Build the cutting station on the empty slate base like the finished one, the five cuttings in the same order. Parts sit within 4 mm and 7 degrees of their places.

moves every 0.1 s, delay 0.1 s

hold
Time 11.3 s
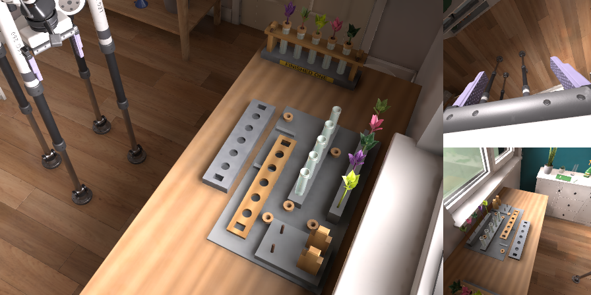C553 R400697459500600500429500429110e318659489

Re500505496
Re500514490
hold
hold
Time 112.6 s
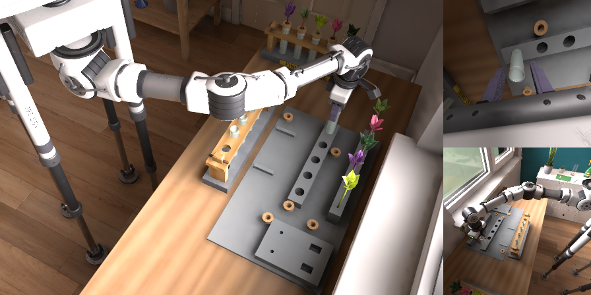C553 R587747464500600499452499412044e506687426

R500500500
R500500500500500500496
hold
R500500500500500500496
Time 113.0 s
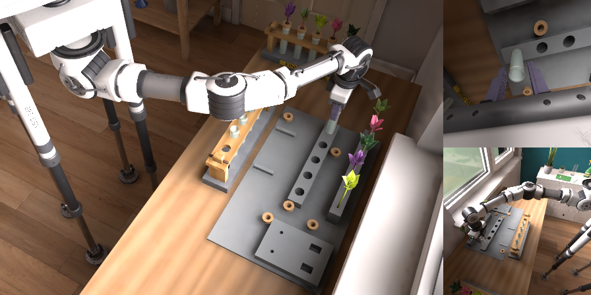C553 R587747464500600499452499412037e506687426

hold
R500500500500500500496
hold
R500500500500500500496
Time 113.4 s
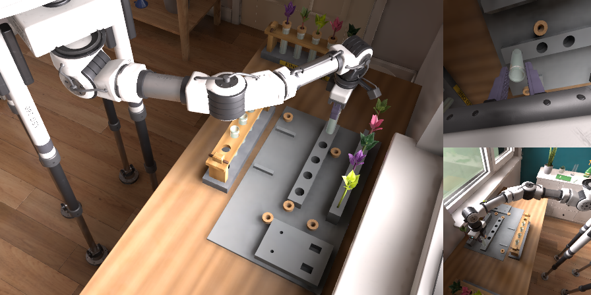C553 R587747464500600499452499412029e506687426

hold
R500500500500500500496
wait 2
R500499500
R500495500500500500506
R500488500e499490501
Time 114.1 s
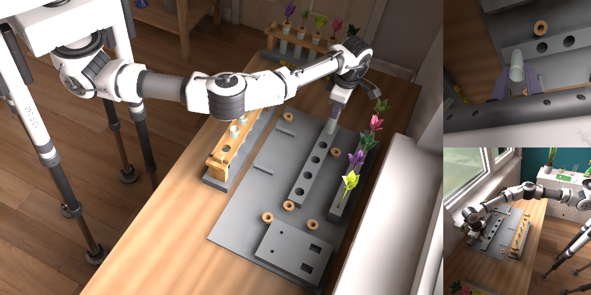C553 R587747464500600499452499412024e506687426

R500481500
R500476500
R499480500
R500486500
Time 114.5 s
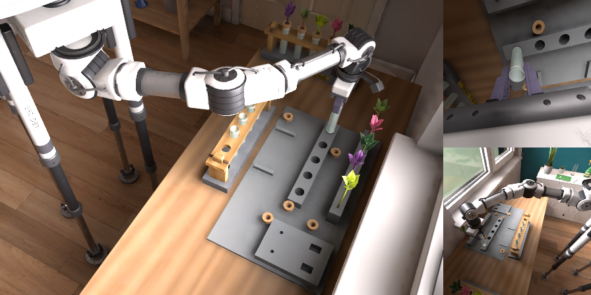C553 R587740464500600499452499412024e505683426

R500493500
hold
hold
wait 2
R492497496
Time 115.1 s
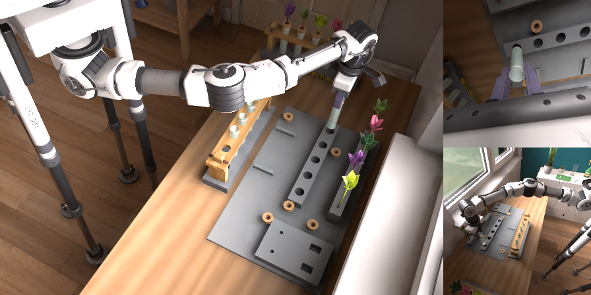C553 R587736464500600499452499412024e505681426

R482493492
R470487487500499500500e485487464
R461484484e478484457
R457482482e474485456
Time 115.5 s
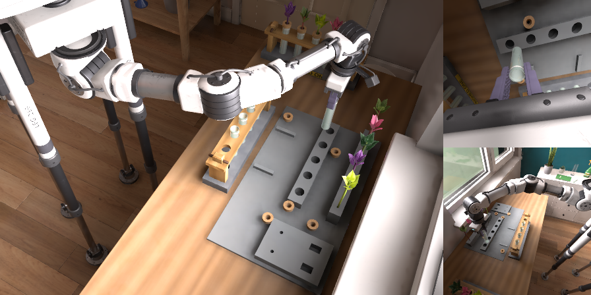C553 R581734462500600499452499412024e501678417

R455482481e473485460
R455482481e470483463
R454482481
R454481481
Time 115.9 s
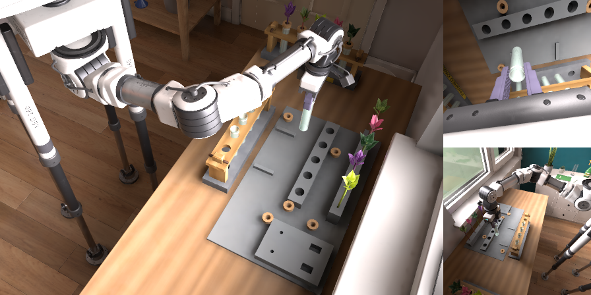C553 R563726455500600499453500412024e489671399

R455482481
R455482482e466487474
R455482481500499501500e464487476
R455482481e462489477
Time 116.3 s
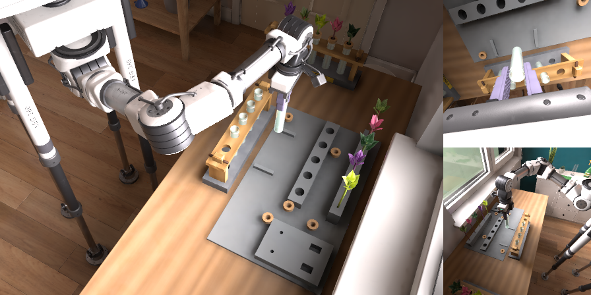C553 R540718446500600499453500412024e474666386

R455483481e461492478
R455486481e459494479
R456490482
R459501483
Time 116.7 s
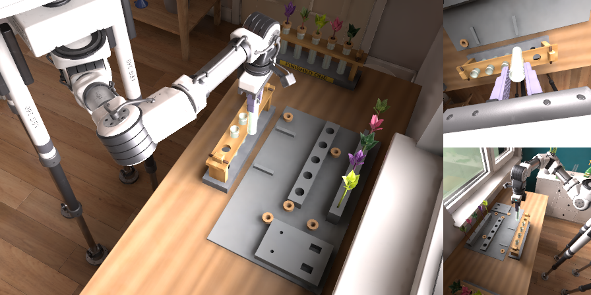C553 R521711438500600499454500411024e457662376

R465513485
R479519491
R492519496
R499512499
